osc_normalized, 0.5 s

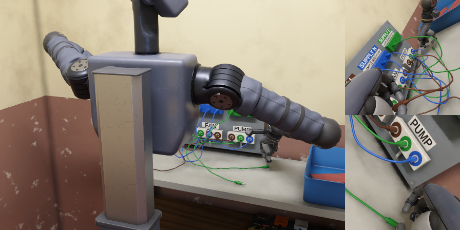R 550 -300 36, 6 -7 -100, 92 39 3, 8, tips 17 30 106, 18 64 108, 6 43 74, -10 40 66, -21 39 59. L 477 119 195, 19 -21 -96, -48 83 -27, 0, tips 17 -36 105, 19 -55 108, 7 -45 62, -10 -42 56, -22 -42 51. Base. Camera -971 -456 673, 90 34 -28, 35 -94 -2

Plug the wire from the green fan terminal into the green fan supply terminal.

[0.000, 0.000, 0.000, 0.000, 0.000, 0.000, 0.82, 0.000, 0.000, 0.000, 0.000, 0.000, 0.000, 0.000, 0.000, 0.000, 0.000, 0.000, 0.000, 0.000, 0.000, 0.000, 0.413, -0.013, 0.087, -0.063, -0.104, -0.539, 1.00, 0.000, 0.000, 0.000, 0.000, 0.000, 0.000, 0.000, 0.000, 0.000, 0.000, 0.000, 0.000, 0.000, 0.000, 0.000, 0.000, 0.000, 0.000]
